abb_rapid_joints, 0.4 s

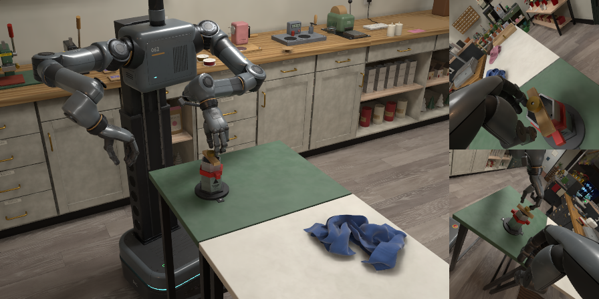R joints 40 92 -37 85 130 -80 -73, 519 -444 228, 0 0 -100, 25 97 0, 14, tips 17 31 123, 25 62 125, 6 62 124, -14 62 121. L joints 59 21 -66 103 27 -89 74, 543 -103 164, 1 2 -100, -99 16 -1, 36, tips 16 -21 124, 26 -76 125, 6 -72 124, -13 -40 66. Torso joints 749. Base. Camera 1706 -1001 923, -69 56 -46, 63 77 -1
T_ROB_R: MoveAbsJ [40.0,91.9,-36.9,84.9,130.3,-79.6,-73.3], vmax, fine, tool0;
T_ROB_R: g_MoveTo 14.1;
T_ROB_R: Set_thumb [16.5,31.2,123.1];
T_ROB_R: Set_index [24.8,61.8,124.6];
T_ROB_R: Set_middle [5.6,61.6,124.4];
T_ROB_R: Set_ring [-13.9,61.7,120.6];
T_ROB_L: MoveAbsJ [59.0,21.0,-65.7,102.8,26.5,-89.4,73.8], vmax, fine, tool0;
T_ROB_L: g_MoveTo 36.0;
T_ROB_L: Set_thumb [16.4,-21.2,123.7];
T_ROB_L: Set_index [26.1,-75.5,124.7];
T_ROB_L: Set_middle [5.6,-71.9,124.3];
T_ROB_L: Set_ring [-13.1,-40.4,66.2];
Set_torso [748.9];
Set_base [0.0,0.0,0.0];

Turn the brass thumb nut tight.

T_ROB_R: MoveAbsJ [40.0,92.2,-36.8,85.5,130.3,-79.4,-72.9], vmax, fine, tool0;
T_ROB_R: Set_thumb [16.6,30.6,123.0];
T_ROB_R: Set_index [24.4,62.1,124.6];
T_ROB_R: Set_middle [5.6,62.4,124.4];
T_ROB_R: Set_ring [-14.0,61.9,120.7];
T_ROB_L: MoveAbsJ [63.5,12.4,-66.2,90.9,27.5,-86.1,73.2], vmax, fine, tool0;
T_ROB_L: g_MoveTo 33.4;
T_ROB_L: Set_thumb [16.1,-22.2,123.5];
T_ROB_L: Set_index [26.1,-71.1,124.6];
T_ROB_L: Set_middle [5.6,-72.3,124.3];
T_ROB_L: Set_ring [-13.3,-40.0,66.0];
Set_base [0.0,0.0,-0.1];
